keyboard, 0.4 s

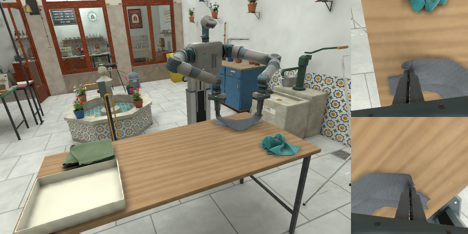R 285 614 1468, 5 100 -3, -82 6 57, 3. L 586 614 1427, -5 100 -2, -92 -5 -39, 3. Base. Camera 728, -3 39 92, 100 7 0

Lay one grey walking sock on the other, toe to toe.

R> f1 w1 x1 L> w1 x1
